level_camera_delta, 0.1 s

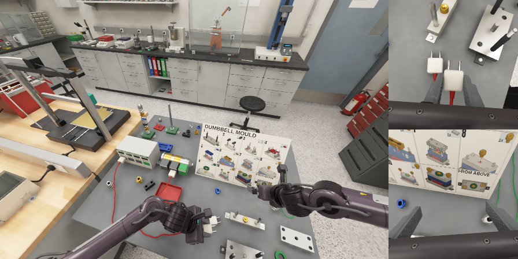R 293 605 278, 2 84 54, 100 0 -4, 110. L 50 695 154, 54 84 4, 6 1 -100, 32. Base. Camera 756, 0 68 73, 100 0 0

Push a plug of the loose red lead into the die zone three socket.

R500500500500500500500 L478456517500485499468 B500500500
